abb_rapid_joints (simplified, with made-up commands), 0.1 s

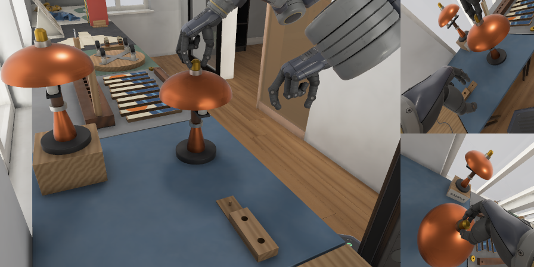R joints 11 53 -64 84 26 -78 38, 551 27 1078, 0 0 -100, 94 33 0, 23, tips 15 28 124, 24 66 125, 6 66 125, -10 40 66, -21 39 60. L joints 45 66 -133 138 9 -100 115, 295 142 1033, 0 0 -100, -98 -20 -1, 55, tips 15 -12 124, 24 -82 126, 6 -82 126, -10 -40 66, -22 -39 59. Torso joints 751. Base. Camera 379 851 1348, 16 -85 -51, -98 -19 0
T_ROB_R: MoveAbsJ [11.1,53.3,-63.7,84.4,26.0,-77.6,37.8], v10, fine, tool0;
T_ROB_R: g_MoveTo 23.3;
T_ROB_R: Set_thumb [15.1,27.6,124.1];
T_ROB_R: Set_index [23.5,65.6,125.3];
T_ROB_R: Set_middle [6.2,66.1,124.9];
T_ROB_R: Set_ring [-9.8,40.2,65.7];
T_ROB_R: Set_little [-21.4,38.7,59.5];
T_ROB_L: MoveAbsJ [45.5,65.6,-132.9,137.5,8.6,-100.2,115.1], v10, fine, tool0;
T_ROB_L: g_MoveTo 55.3;
T_ROB_L: Set_thumb [14.6,-11.6,124.4];
T_ROB_L: Set_index [23.8,-82.0,125.8];
T_ROB_L: Set_middle [6.4,-81.9,125.5];
T_ROB_L: Set_ring [-9.7,-40.3,65.9];
T_ROB_L: Set_little [-21.7,-39.0,59.5];
Set_torso [750.6];
Set_base [0.0,0.0,0.0];

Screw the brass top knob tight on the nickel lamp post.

T_ROB_R: g_MoveTo 17.9;
T_ROB_R: Set_thumb [15.0,30.2,124.1];
T_ROB_R: Set_index [23.6,66.3,125.4];
T_ROB_R: Set_middle [6.2,61.5,124.9];
T_ROB_R: Set_ring [-9.9,40.4,65.3];
T_ROB_R: Set_little [-20.7,38.8,59.0];
T_ROB_L: g_MoveTo 55.7;
T_ROB_L: Set_thumb [14.7,-11.3,124.4];
T_ROB_L: Set_index [23.7,-82.1,125.8];
T_ROB_L: Set_middle [6.4,-82.1,125.6];
T_ROB_L: Set_ring [-9.7,-40.2,65.2];
T_ROB_L: Set_little [-21.5,-39.0,59.6];
Set_base [0.0,-0.1,0.0];
